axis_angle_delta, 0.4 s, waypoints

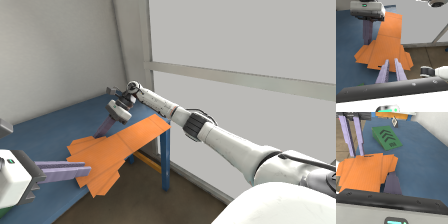R 605 -51 838, -3 79 -62, 100 3 0, 0. L 465 6 860, 24 -62 -75, -93 -38 2, 20. Base. Camera 140 -56 1186, 67 -53 -52, -62 -78 0

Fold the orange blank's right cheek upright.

right position: -0.1 0.0 0.0
left position: 0.1 0.9 -1.4; rotation: -0.23 -0.16 -0.96 13.4
